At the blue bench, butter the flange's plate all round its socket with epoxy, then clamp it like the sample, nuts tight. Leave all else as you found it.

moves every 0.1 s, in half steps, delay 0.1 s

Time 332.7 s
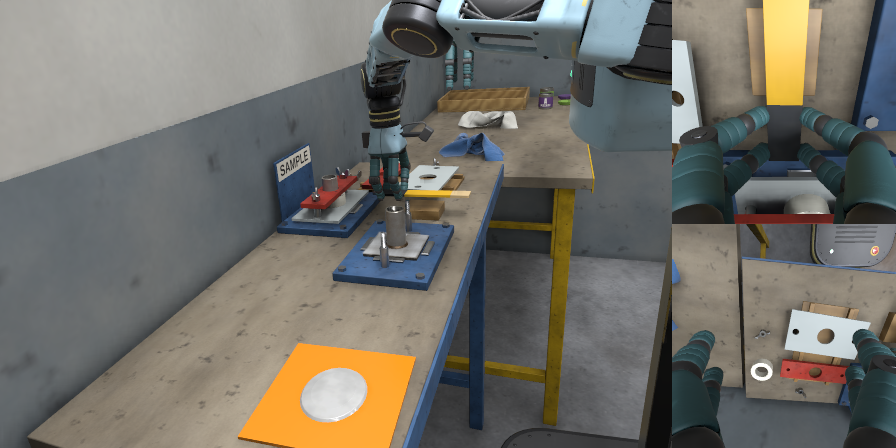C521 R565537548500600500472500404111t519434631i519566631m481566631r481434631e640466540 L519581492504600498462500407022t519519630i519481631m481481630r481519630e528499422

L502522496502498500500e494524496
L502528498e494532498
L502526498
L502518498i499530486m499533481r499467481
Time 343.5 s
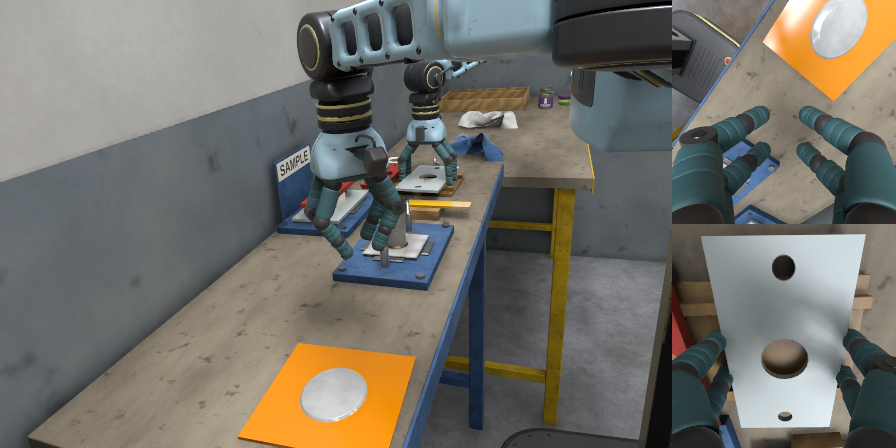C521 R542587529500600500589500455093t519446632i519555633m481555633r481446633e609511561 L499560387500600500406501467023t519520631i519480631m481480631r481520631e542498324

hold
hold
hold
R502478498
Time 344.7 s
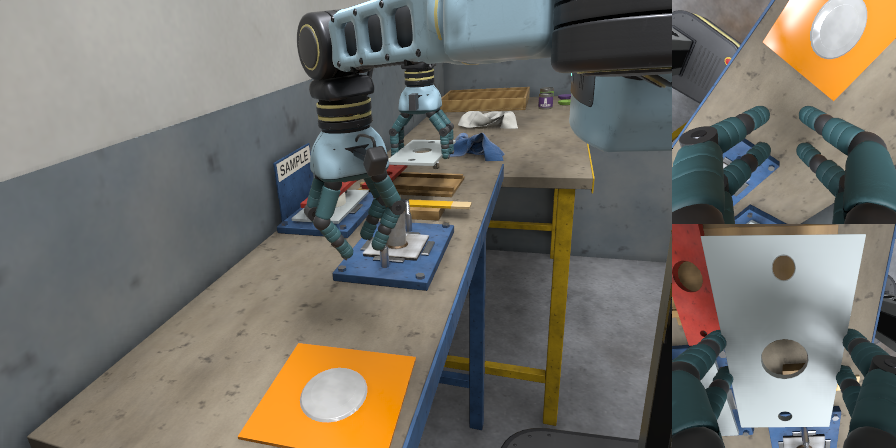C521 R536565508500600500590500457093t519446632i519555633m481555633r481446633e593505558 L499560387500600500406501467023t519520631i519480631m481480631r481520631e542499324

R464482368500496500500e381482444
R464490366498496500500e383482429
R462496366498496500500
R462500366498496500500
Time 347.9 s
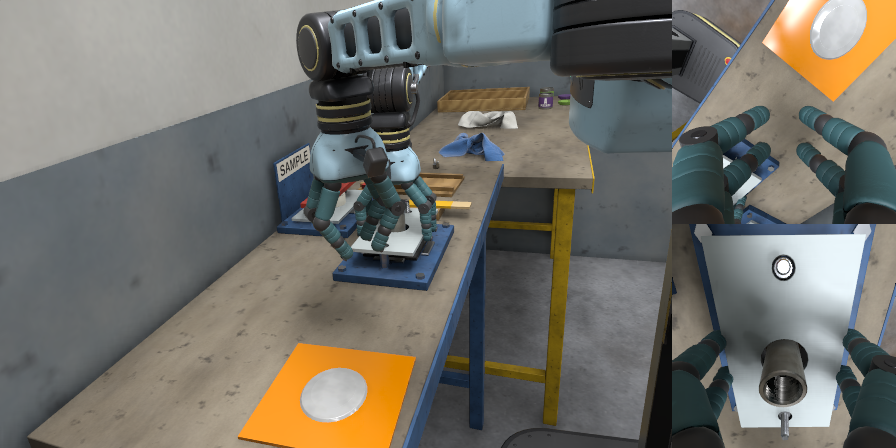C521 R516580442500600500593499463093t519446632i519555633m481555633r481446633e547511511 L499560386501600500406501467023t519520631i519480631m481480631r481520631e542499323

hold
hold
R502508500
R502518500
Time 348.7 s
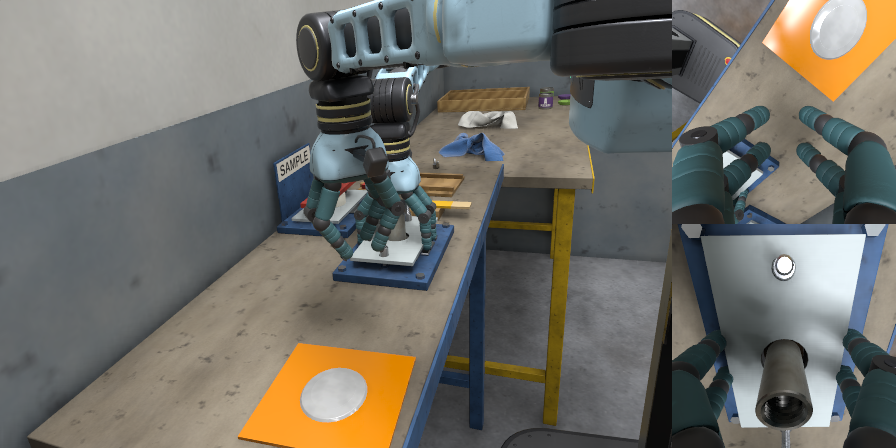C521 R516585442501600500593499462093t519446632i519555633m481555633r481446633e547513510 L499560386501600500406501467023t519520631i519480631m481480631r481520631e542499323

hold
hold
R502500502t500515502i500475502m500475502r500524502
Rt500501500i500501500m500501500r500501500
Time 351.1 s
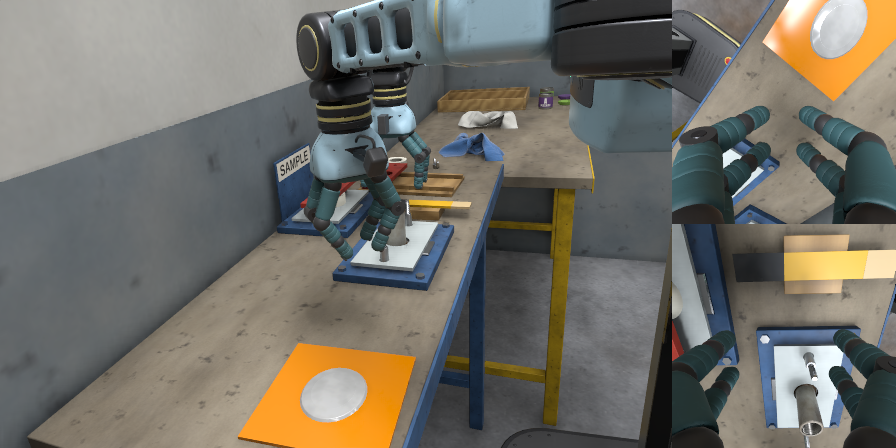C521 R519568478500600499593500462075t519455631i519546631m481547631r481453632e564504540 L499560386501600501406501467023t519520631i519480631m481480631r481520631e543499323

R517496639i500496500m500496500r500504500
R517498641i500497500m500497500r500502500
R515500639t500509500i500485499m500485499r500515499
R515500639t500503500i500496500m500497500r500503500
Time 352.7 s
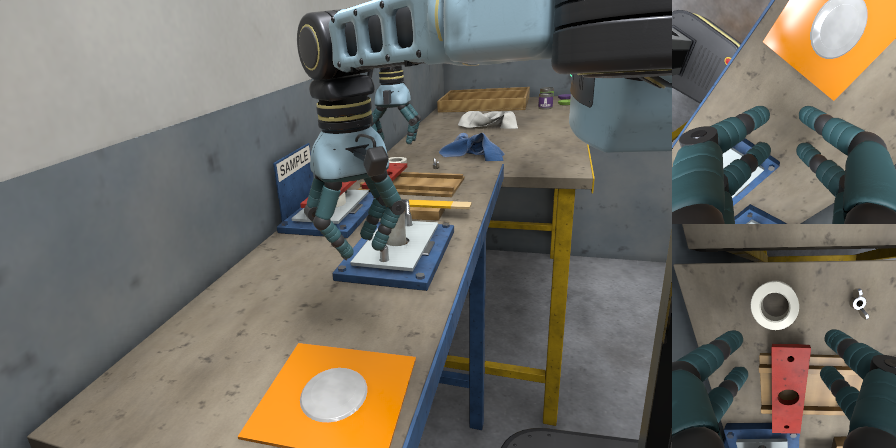C521 R529572571500600499593500462067t519458631i519542631m481542631r481458631e604508561 L499560387500600500406501467023t519520631i519480631m481480631r481520631e542499323

R504522534502500500500
hold
hold
hold
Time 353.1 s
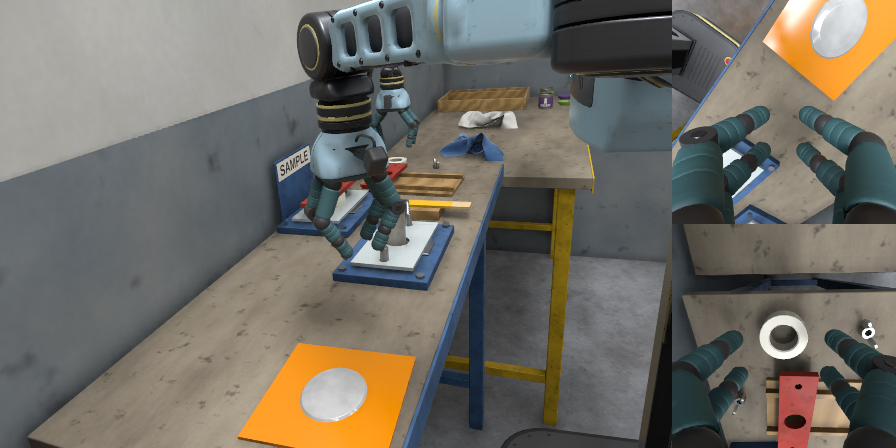C521 R529575575500600500593500462067t519458631i519542631m481542631r481458631e604509561 L499560387500600500406501467023t519520631i519480631m481480631r481520631e542499323

hold
hold
R502498498
R502498496
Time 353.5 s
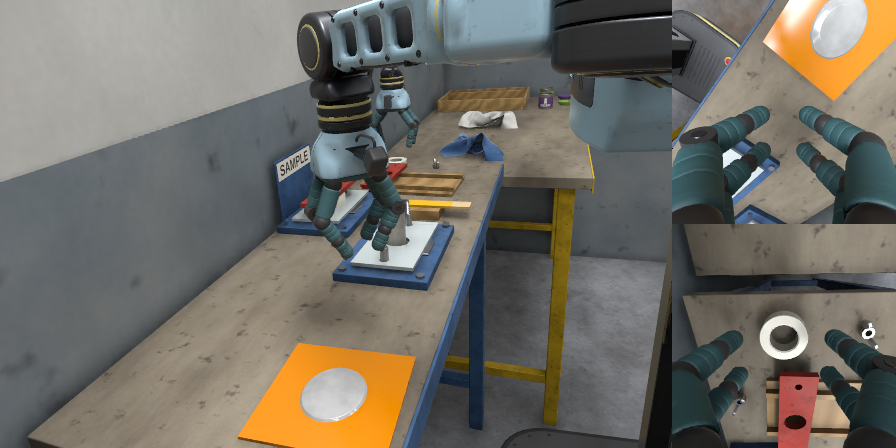C521 R529575575500600500593500462067t519458631i519542631m481542631r481458631e604509561 L499560387500600500406501467023t519520631i519480631m481480631r481520631e542499323

hold
hold
hold
R500518496
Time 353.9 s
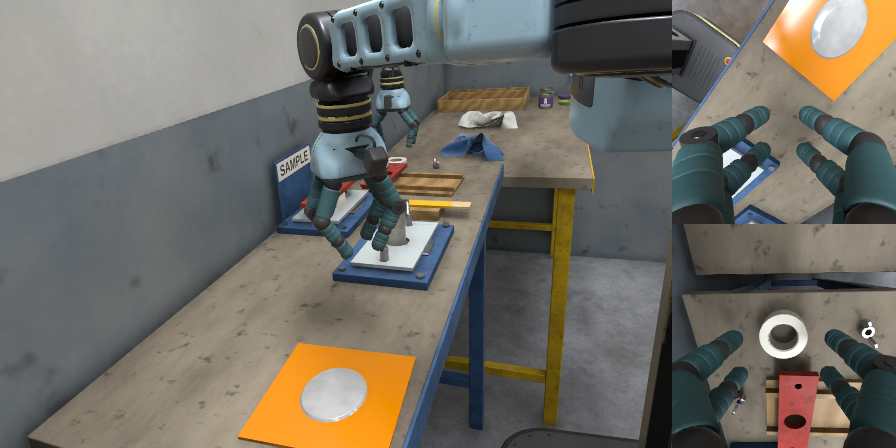C521 R529575575500600500593500462067t519458631i519542631m481542631r481458631e604508561 L499560387500600500406501467023t519520631i519480631m481480631r481520631e542499323

R500538496
R500554496500498500500
R500558498
R500552498
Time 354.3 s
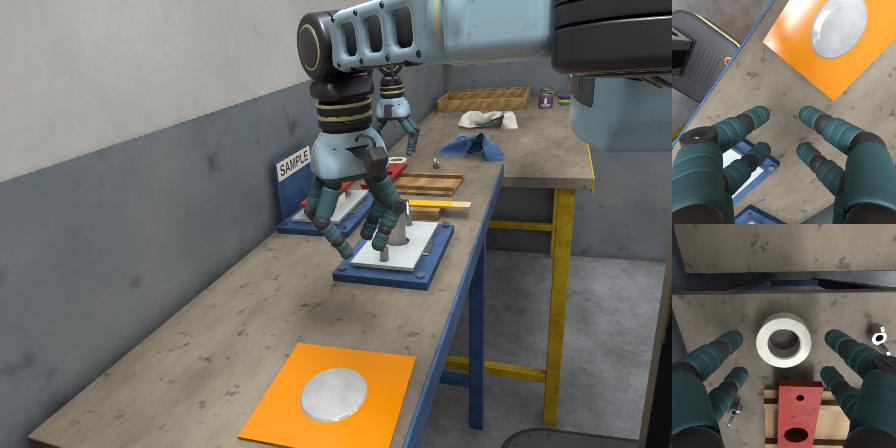C521 R529583574500600500593500463067t519458631i519542631m481542631r481458631e602511561 L499560387500600500406501467023t519520631i519480631m481480631r481520631e542499323

R502542498
R502524498
hold
hold
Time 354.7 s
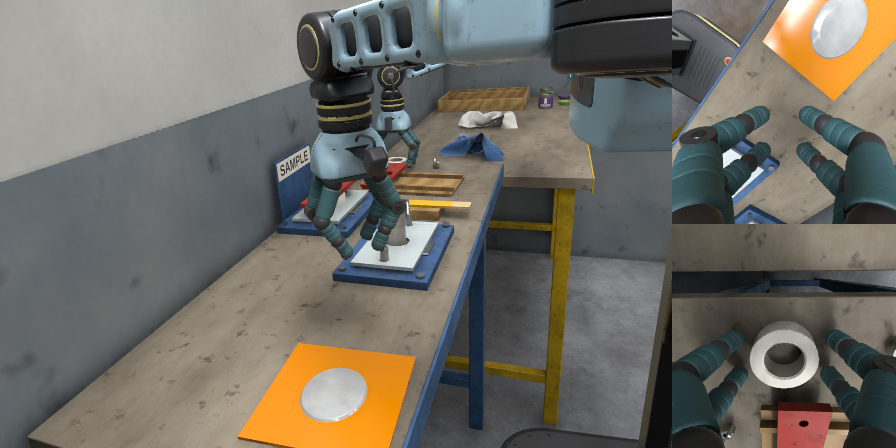C521 R528589574500600500593500463067t519458631i519542631m481542631r481458631e601512560 L499560387500600500406501467023t519520631i519480631m481480631r481520631e542499323

R502500500t500506500i500494500m500494500r500505500
Rt500512500i500488500m500488500r500512500
Rt500512500m500488500
Rt500512500i500488500m500488500r500512500
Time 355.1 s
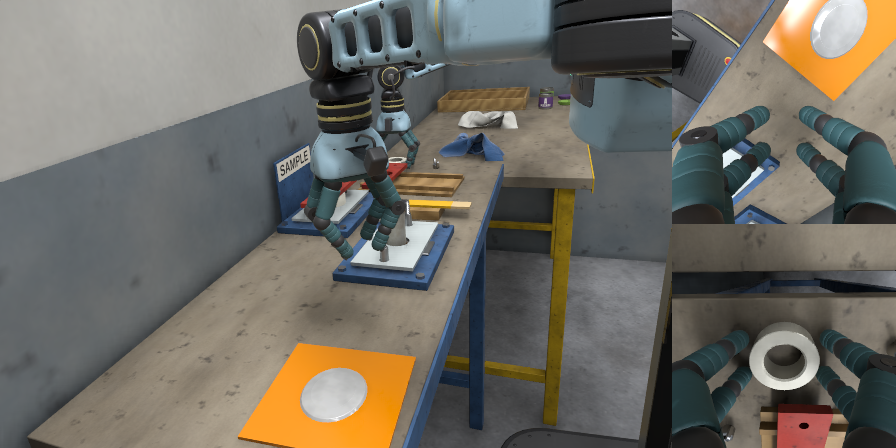C521 R529589574500600500593500463049t519468631i519534631m481533631r481466631e601512560 L499560387500600500406501467023t519520631i519480631m481480631r481520631e542499323

R502498498t500501500i500498500m500498500r500502500
Rt500504499i500493498m500493498r500506498
Rt500509497i500486496m500486496r500513496
Rt500514497i500480495m500480495r500519495
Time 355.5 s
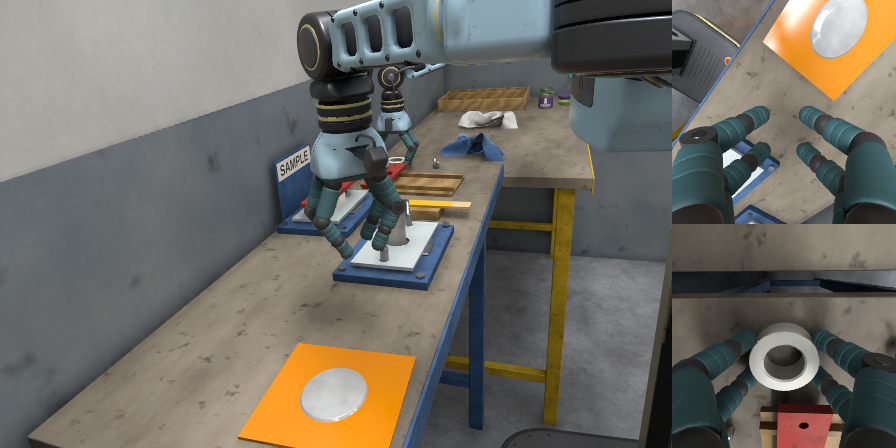C521 R529589574500600500593500463043t519470631i519530631m481529631r481471631e601512560 L499560387500600500406501467023t519520631i519480631m481480631r481520631e542499323

Rt500513497
hold
Rr500516496
hold
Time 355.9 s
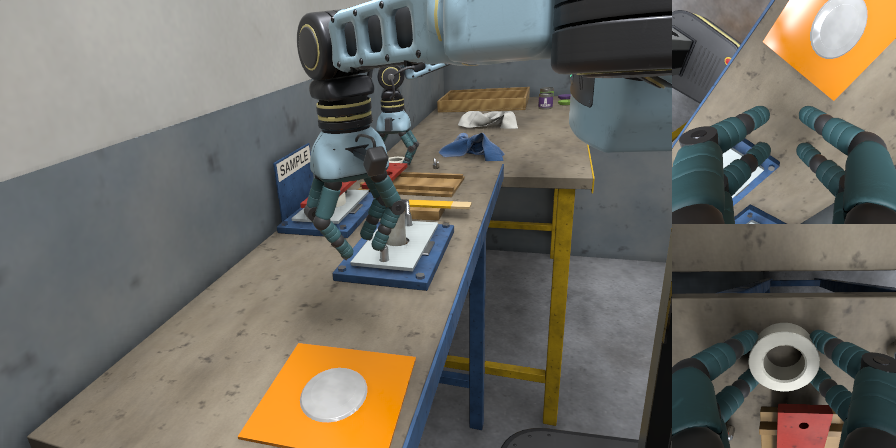C521 R529589574500600500593500463041t519471630i519529631m481529631r481472630e601512560 L499560387500600500406501467023t519520631i519480631m481480631r481520631e542499323

hold
hold
hold
hold
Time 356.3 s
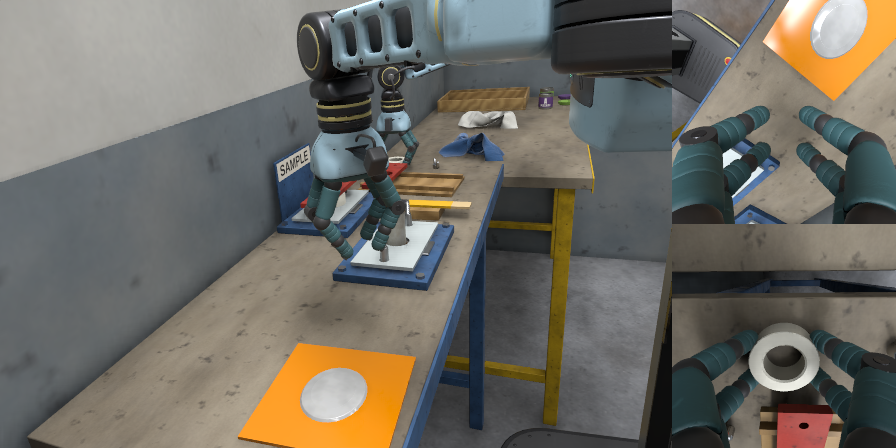C521 R529589574500600500593500463041t519471630i519529631m481529631r481472630e601512560 L499560387500600500406501467023t519520631i519480631m481480631r481520631e542499323

R502478498
R502456496
R499424482e510476504
R498404464e510472504
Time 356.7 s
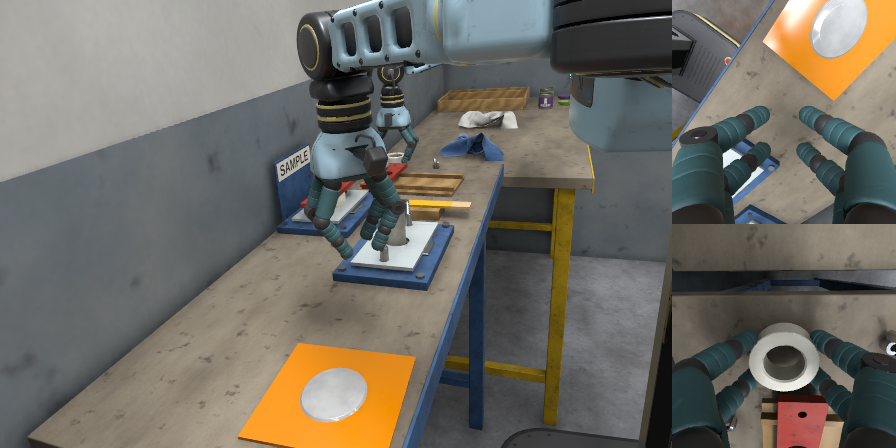C521 R528583573500600500593500463041t519471630i519529631m481529631r481472630e602510561 L499560387501600500406501467023t519520631i519480631m481480631r481520631e542499323

R495400434e510472500
R494410410e502478500
R493426390e492482498
R490442378e482486497
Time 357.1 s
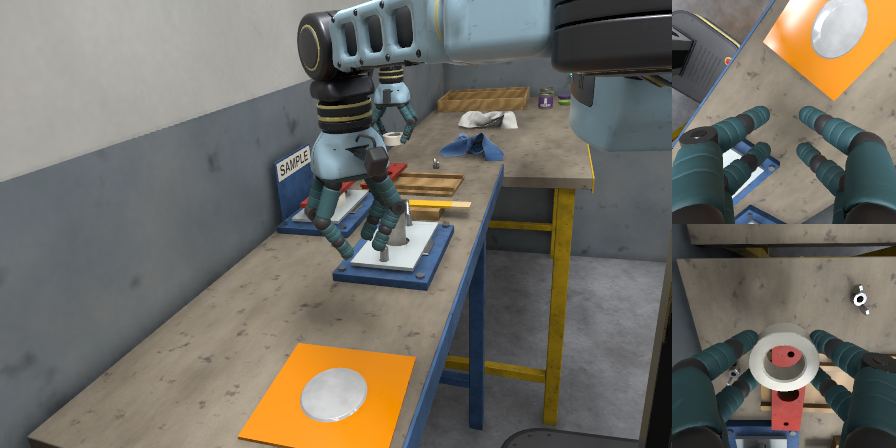C521 R527569563499600501593501463041t519471630i519529631m481529631r481472630e604507561 L499560387501600500406501467023t519520631i519480631m481480631r481520631e542499323

R490456370e470484493
R490468366
R490476364
R489482362
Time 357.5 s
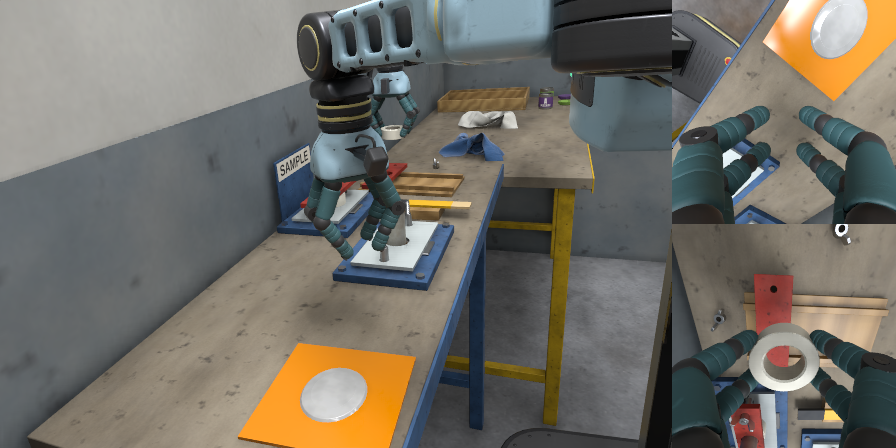C521 R525561538500600501593501463041t519471630i519529631m481529631r481472630e598504560 L499560387501600500406501467023t519520631i519480631m481480631r481520631e542499324

R489486362
R489490362
R489494362e424486468
R491498360e420482460
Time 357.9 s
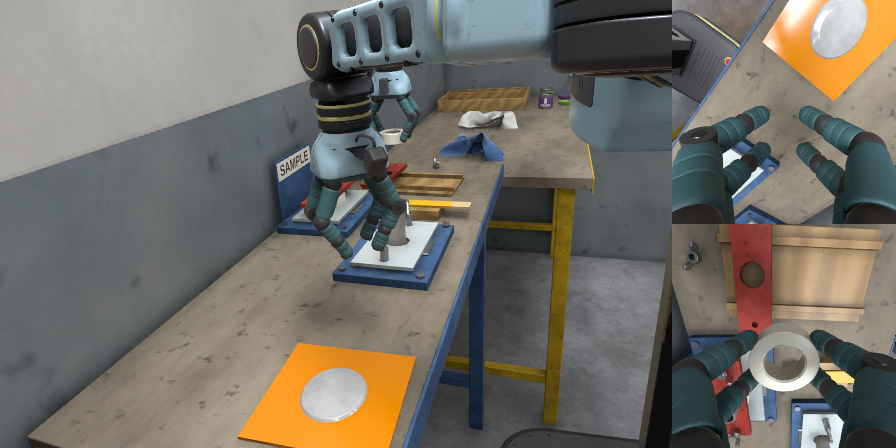C521 R522559515500600501593500463041t519471630i519529631m481529631r481472630e587502556 L499560387500600500406501467023t519520631i519480631m481480631r481520631e542499323

R491500360e416486452
R491500360e413490444
R489502362
R489504362
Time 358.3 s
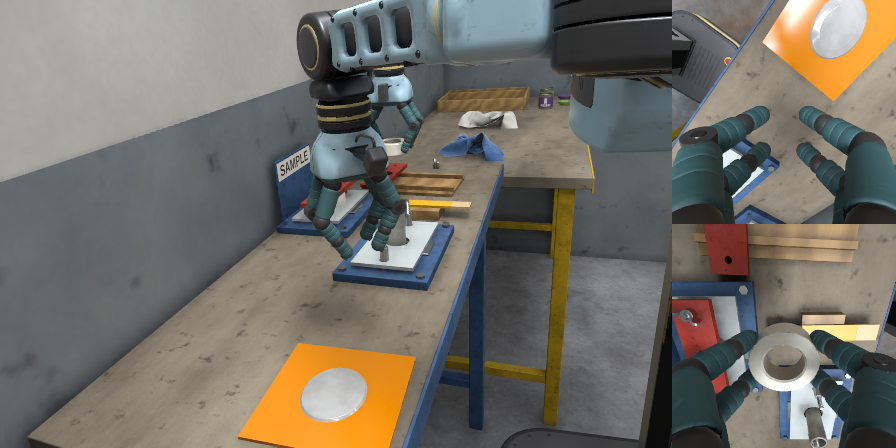C521 R521559494500600501593500463041t519471630i519529631m481529631r481472630e576500550 L499560386500600500406501467023t519520631i519480631m481480631r481520631e542499323

R489504362
R489506362
R491508362
R492510364
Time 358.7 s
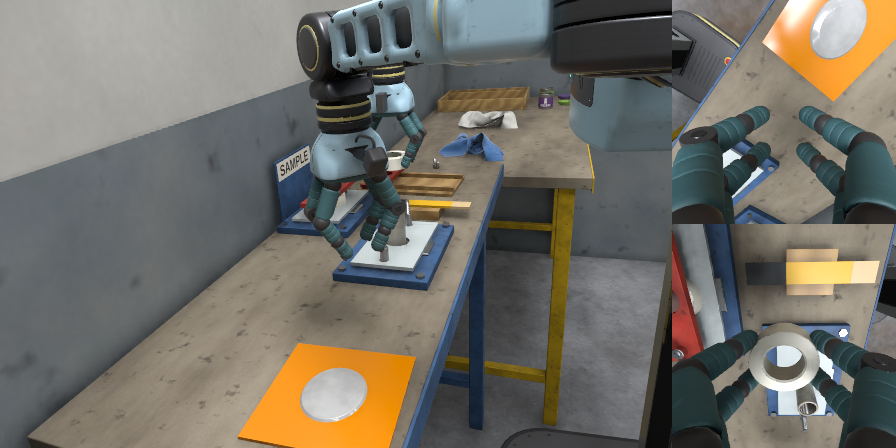C521 R518560468500600501593500463041t519471630i519529631m481529631r481472630e558499532 L499560386500600500406501467023t519520631i519480631m481480631r481520631e542499323

R492514368
R492518378
R495524402
R497528432
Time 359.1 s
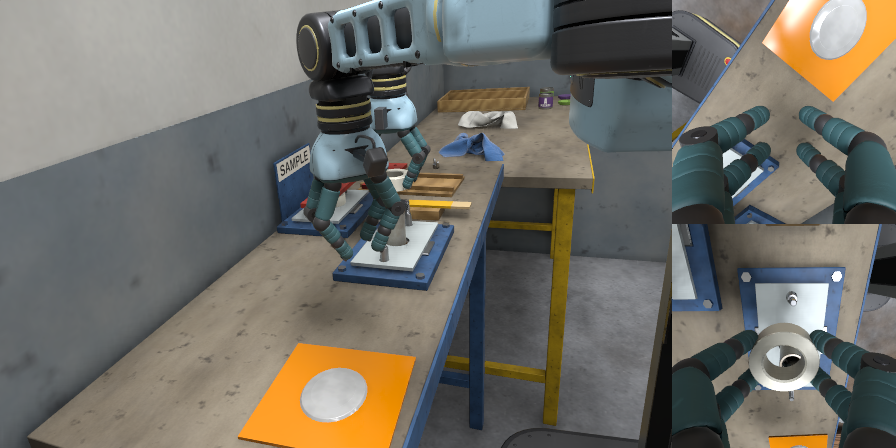C521 R516563446501600501593500463041t519471630i519529631m481529631r481472630e549501515 L499560386500600500406501467023t519520631i519480631m481480631r481520631e542499323

R498520464
R501510486
hold
hold
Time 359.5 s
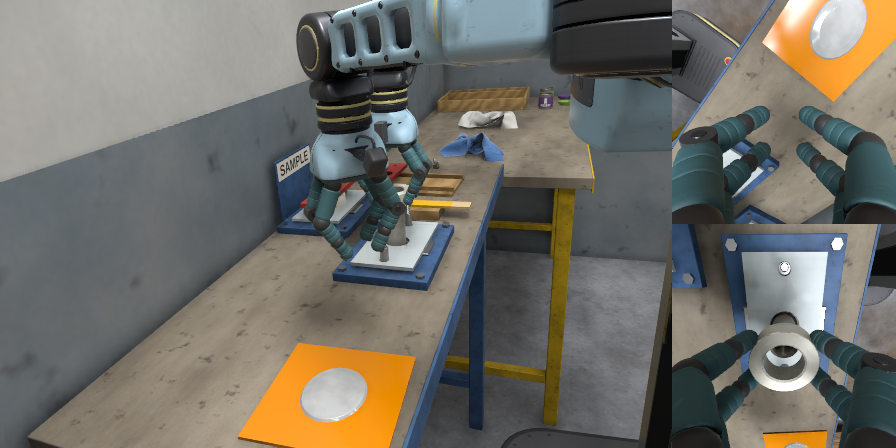C521 R515565442500600501593500463041t519471630i519529631m481529631r481472630e548502511 L499560386500600500406501467023t519520631i519480631m481480631r481520631e542499324

hold
hold
hold
R502500504
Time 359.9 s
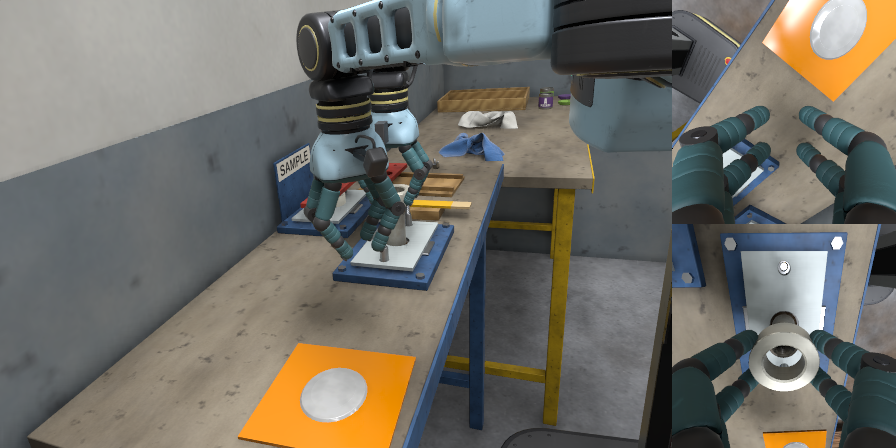C521 R515565442500600500593500463041t519471630i519529631m481529631r481472630e548502511 L499560386501600500406501467023t519520631i519480631m481480631r481520631e542499323

Rt499512497i501482495m501482495r501516496
Ri501482495m501482495r501516496
Ri501482495m501482495r501516496
R504498502i501482495m501482495r501516496
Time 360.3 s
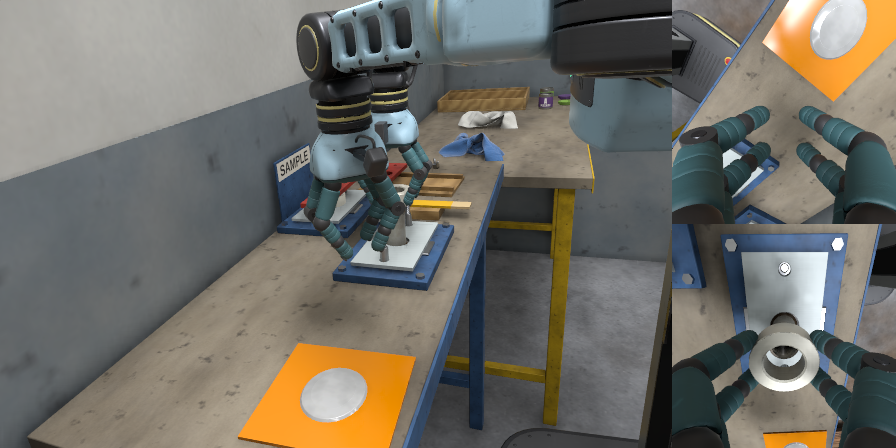C521 R515566442500600500593500463041t519471630i519529631m481529631r481472630e548503511 L499560386501600500406501467023t519520631i519480631m481480631r481520631e542499323

Ri501482495m501482495r501516496
Ri501482495m501482495r501516496
R502502502502500500500i501482495m501482495r501516496
R502506500504500498500i501482495m501482495r501516496
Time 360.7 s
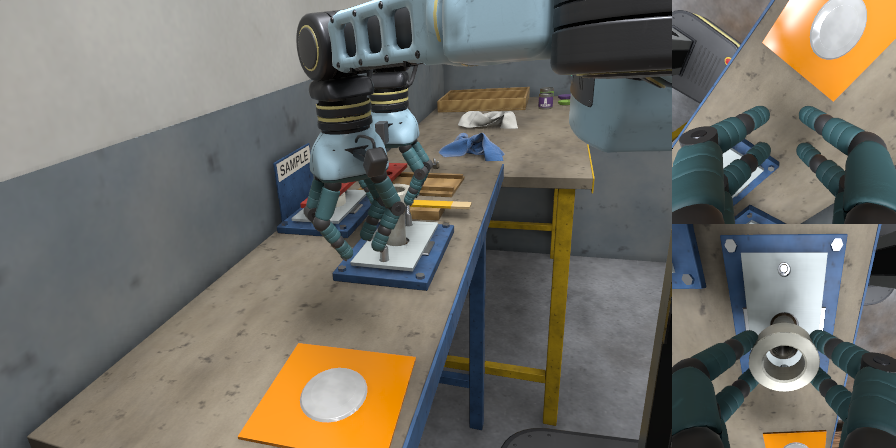C521 R516566442500600500593500463041t519471630i519529631m481529631r481472630e548502511 L499560386501600500406501467023t519520631i519480631m481480631r481520631e542499323

R500514500506500498500i501482495m501482495r501516496
R502520500i501482495m501482495r501516496
R502532502i501482495m501482495r501516496
R502546502i501482495m501482495r501516496
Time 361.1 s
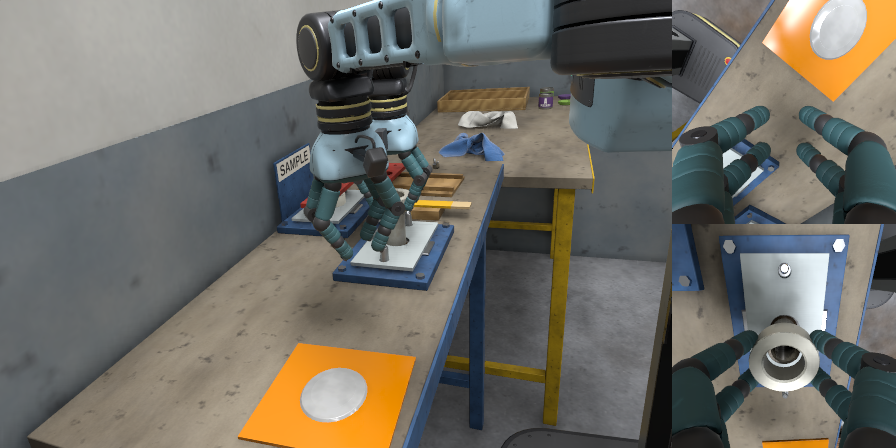C521 R515569442501600503593500463041t519471630i519529631m481529631r481472630e547504509 L499560386501600500406501467023t519520631i519480631m481480631r481520631e542499323

R502556502i501482495m501482495r501516496
R504560500i501482495m501482495r501516496
R502554502i501482495m501482495r501516496
R502542502i501482495m501482495r501515496
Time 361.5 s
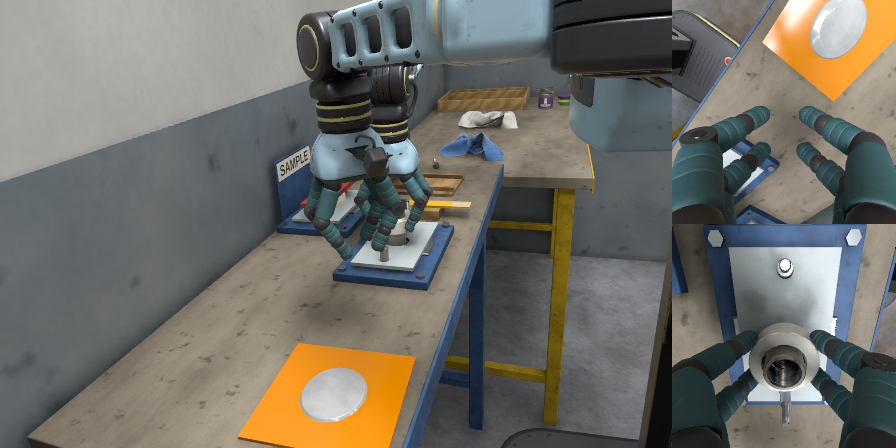C521 R515578442501600503593500463041t519471630i519529631m481529631r481472630e547507508 L499560386500600500406501467023t519520631i519480631m481480631r481520631e542499323

R502528502i501482495m501482495r501515496
Ri501482495m501482495r501515496
Ri501482495m501482495r501516496
Ri501482495m501482495r501515496
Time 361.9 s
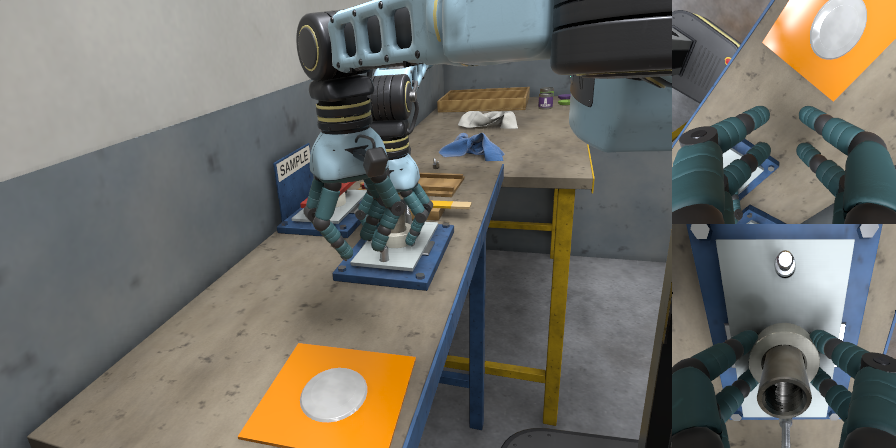C521 R515583442501600503593500463041t519471630i519529631m481529631r481472630e547510508 L499560386500600500406501467023t519520631i519480631m481480631r481520631e542499323

Ri501482495m501482495r501515496
Ri501482495m501482495r501515496
Rt500506499i501491498m501491498r501508499
Rt500501500i500499500m500501500r500501500
